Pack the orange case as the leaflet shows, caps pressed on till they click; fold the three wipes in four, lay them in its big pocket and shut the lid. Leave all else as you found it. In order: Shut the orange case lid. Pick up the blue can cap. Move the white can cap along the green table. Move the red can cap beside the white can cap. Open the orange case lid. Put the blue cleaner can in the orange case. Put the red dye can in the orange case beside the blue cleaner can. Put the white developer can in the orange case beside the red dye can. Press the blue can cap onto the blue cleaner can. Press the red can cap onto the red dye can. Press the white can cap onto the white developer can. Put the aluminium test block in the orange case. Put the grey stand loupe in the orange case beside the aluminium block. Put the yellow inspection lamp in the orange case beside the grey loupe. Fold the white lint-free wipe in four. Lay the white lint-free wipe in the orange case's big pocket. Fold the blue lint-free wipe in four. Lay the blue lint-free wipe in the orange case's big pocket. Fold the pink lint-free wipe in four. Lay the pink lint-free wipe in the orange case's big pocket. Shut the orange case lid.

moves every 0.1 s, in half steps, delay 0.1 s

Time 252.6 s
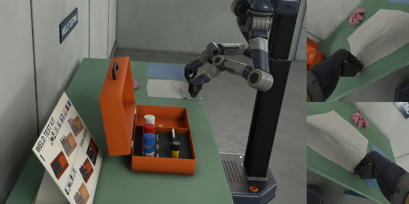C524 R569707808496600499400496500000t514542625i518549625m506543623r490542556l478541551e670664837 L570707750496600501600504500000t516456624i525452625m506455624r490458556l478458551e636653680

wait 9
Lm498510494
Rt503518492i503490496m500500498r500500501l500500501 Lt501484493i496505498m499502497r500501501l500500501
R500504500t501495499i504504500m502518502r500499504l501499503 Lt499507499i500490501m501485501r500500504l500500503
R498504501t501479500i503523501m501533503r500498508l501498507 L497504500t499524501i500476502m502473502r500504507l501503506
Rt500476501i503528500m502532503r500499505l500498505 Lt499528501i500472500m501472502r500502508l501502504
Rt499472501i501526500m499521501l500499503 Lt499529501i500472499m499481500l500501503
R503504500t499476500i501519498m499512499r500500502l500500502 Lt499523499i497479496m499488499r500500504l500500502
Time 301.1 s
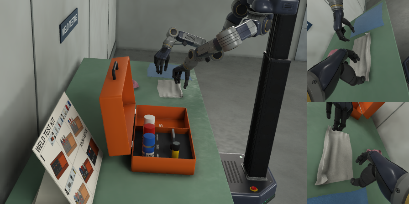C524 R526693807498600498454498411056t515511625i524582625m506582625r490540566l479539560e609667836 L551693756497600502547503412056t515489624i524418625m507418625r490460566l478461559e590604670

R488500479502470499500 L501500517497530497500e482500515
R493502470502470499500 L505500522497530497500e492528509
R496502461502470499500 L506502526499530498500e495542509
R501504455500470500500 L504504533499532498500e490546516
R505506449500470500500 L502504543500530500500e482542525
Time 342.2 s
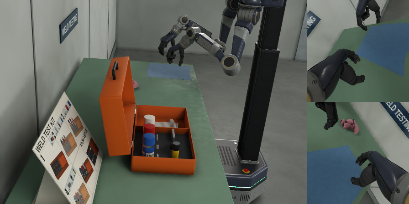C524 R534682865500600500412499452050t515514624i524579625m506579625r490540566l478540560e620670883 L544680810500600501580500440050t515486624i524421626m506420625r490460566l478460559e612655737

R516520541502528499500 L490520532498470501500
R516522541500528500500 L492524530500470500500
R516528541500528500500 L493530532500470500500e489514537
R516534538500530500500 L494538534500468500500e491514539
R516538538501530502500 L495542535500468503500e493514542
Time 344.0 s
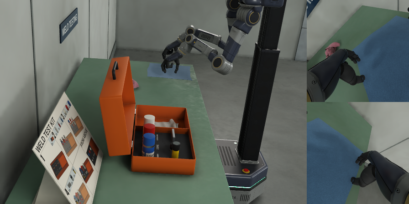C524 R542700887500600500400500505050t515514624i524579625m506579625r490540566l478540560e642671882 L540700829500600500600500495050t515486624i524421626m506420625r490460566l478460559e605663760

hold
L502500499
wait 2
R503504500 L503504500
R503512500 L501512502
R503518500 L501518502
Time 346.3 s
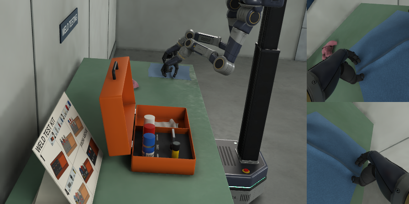C524 R542707887500600500400500505039t515519624i524573625m506573625r490540566l478540560e644671881 L539707829500600500600500495037t515480624i523427625m506428625r490460566l478460559e608664760

Rt501505500i500495500m500496500 Lt500496500i500505500m500505500
Ri500495500m500496500 Lt500496500i500505500
Rt501505500i500495500m500496500 Lt500495500i500505500m500505500
Rt500505500i500495500m500496500 Lt500495500i500505500m500505500
Rt500505500i500495500m500496500 Lt500495500i500505500m500505500
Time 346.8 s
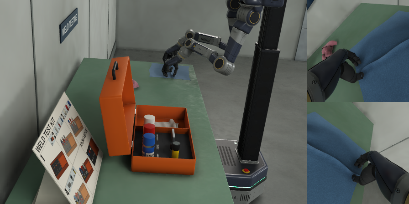C524 R542707887500600500400500505028t515523624i524566625m506567625r490540566l478540560e644671881 L539707829500600500600500495026t515475625i523434625m506434625r490460566l478460559e608664760

Rt500505500i500495500m500496500 Lt500495500i500505500m500505500
Rt500505500i500495500m500496500 Lt500495500i500505500m500505500
Rt500505500i500495500m500496500 Lt500494500i500505500m500505500
Rt500506500i500495500m500496500 Lt500494500i500506500m500505500
Rt500506500i500495500m500496500 Lt500493500i500506500m500505500
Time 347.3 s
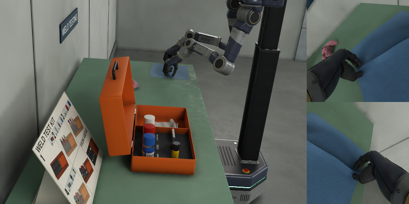C524 R542707887500600500400500505016t515529625i524558626m506561625r490540566l478540560e644671881 L539707829500600500600500494013t515470625i524441626m506442625r490460566l478460559e608664760

Rt500506500i500494500m500496501 Lt500492499i500506500m500505500
Rt500506500i500494500m500496501 Lt500492499i500507499m500505500
Rt500506499i500494499m500495500 Lt500492499i500507499m500505500
R503504500t500507499i500494498m500494499 Lt500496499i500506498m500506499
Rm500494500 L502506499t501490497i499504498m499504498
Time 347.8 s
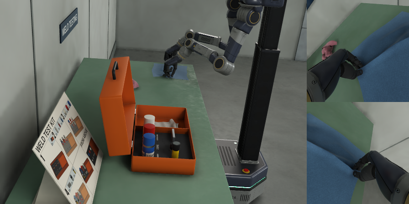C524 R542707887500600500400500505002t515536625i524551626m506555626r490540566l478540560e644671881 L539706829500600500600500494003t515466626i524449626m507448626r490460566l478460559e607664760

Rt500502500i499496499m500494500 Lt502479493i497508497m499509495r500499498l501500498
Rt500502499m500494499 Lt503469488i496511495m498513493r500500497
Rt501513496i497496498m499495497r500500499l501500499 Lt503467487i496511495m498514493l501500497
Rt502524492i496491496m499491494r500500497l501500498 Lm498512493r500500497
Rt503531487i495487494m498488492l501500497 Lr500500497l500500498
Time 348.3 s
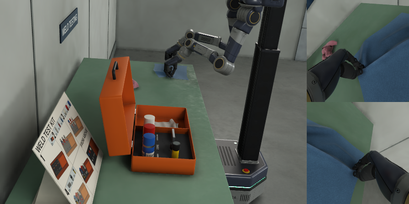C524 R542707887500600500400500505000t515535625i524549625m506550626r490540566l478540559e644671881 L539706829500600500600500495000t515466626i525454624m508452625r490460563l479460557e607664760

Rr500500497 Lt503467487l500500498
Rr500500497l501500498 Lm499512493r500500497l500500498
Rr500500497l500500498 Ll500499498
Ri501485494r500500497l500500498 Lr500499497l500499498
Rr500500497l500500498 Ll500499498
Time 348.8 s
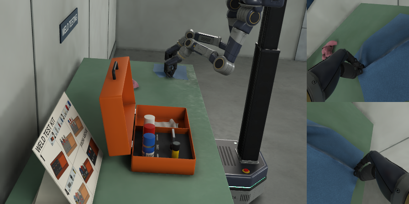C524 R542707887500600500400500505000t513536625i518551626m508550625r490540561l479540555e644671881 L539706829500600500600500494000t515465626i525453624m507452625r491460559l479460554e607664760

R503502500l500501498 L502502499l500499498
R503494500m497490494r500501497l500501498 L502494499r499499499
R503484500l500501498 L502484499r499499499l500499499e486494496
R501470502l500501498 L503472500t503467486i494512495m498512493
R503462500r500501499 L502464499r500499499
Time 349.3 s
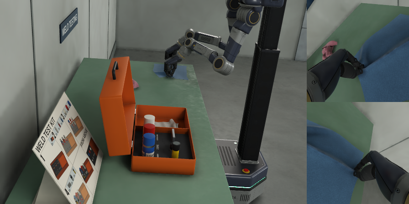C524 R542705887500600500400500505000t513535625i518550625m508549625r490541557l478541552e644671882 L539705829500600500600500494000t515465626i525453625m507452625r490459557l478458552e606664760

R503460500l500501499 L503460500i494511495
R503462500r499501499 L502462499r500498499
R501464502r499501499 L502462499
R500464500r499502499 L502464499
R503468500 L502468499
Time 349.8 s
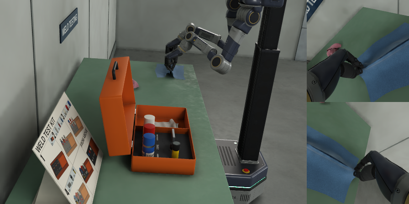C524 R542695887500600500400500505000t513535625i518550625m508549625r490542556l478542551e640671882 L539695829500600500600500495000t515464626i525452625m506452625r490457556l478458551e603662760

R503474500r500501500 L502474499
R501478502 L503480500
R500486500 L503486500
R502494499
hold
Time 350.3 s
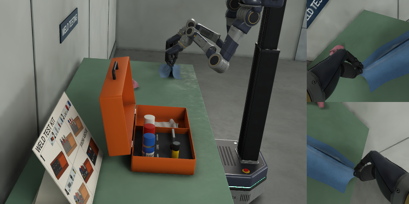C524 R542689887500600500400500505000t513535625i518550625m508549625r490543556l478542551e637672882 L539689829500600500600500495000t515464626i525452625m506452625r490457556l478458551e600661760

hold
R502488499 L500488497
R499476498 L500476497
R496464498 L497464497500498500500e477486498
R497456497500498500500 L497458497e472482497
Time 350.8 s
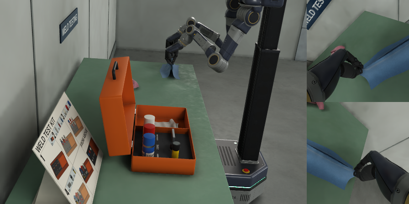C524 R542685887500600500400500505000t513535625i518550625m508549625r490543556l478542551e636672882 L539685829500600500600500495000t515464626i525452625m506452625r490457556l478458551e599660760

R496454495 L496454495
R494456492 L495456491
R487462487 L488462486
R482468484500498500500 L485468482500498500500
R475474479 L478474477
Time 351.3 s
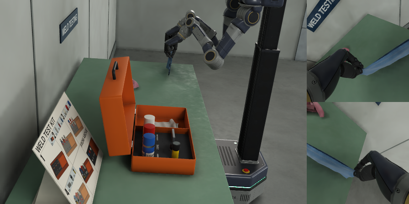C524 R539674884500600500400500504000t513535625i517550625m508549625r490543556l478542551e626671883 L536674827500600500600500496000t515464626i525452625m506452625r490457556l478458551e593656760

R471480475 L474480472
R470482470500498500500 L473482471
R470482470 L472482469500498500500
R469482472 L473484471
R469484472501498502500 L470484470498498501500
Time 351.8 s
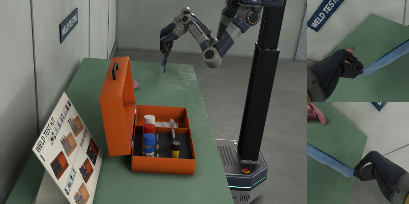C524 R530669877500600500400500503000t513535625i517550625m508549625r490543556l478542551e615669882 L529669819500600500600500497000t515464626i525452625m506452625r490457556l478458551e590653757

R467488473 L470488470
R466492471 L470490470501498502500e492486484
R464496473498498501500 L469496472
R464498473 L466500471
R465500474 L466500471
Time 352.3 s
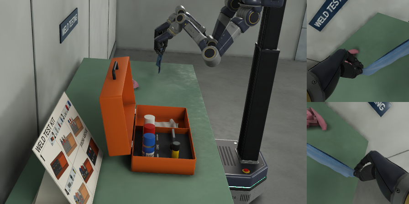C524 R520667869500600500400500501000t513535625i517550625m508549625r490543556l478542551e606665881 L520667811500600500600500499000t515464626i525452625m506452625r490457556l478458551e588650753

R465502474 L466500471500498500500
R465502474500498500500 L467502473
R465502474 L468504474
R470506476 L472506476
R478510479 L479510478
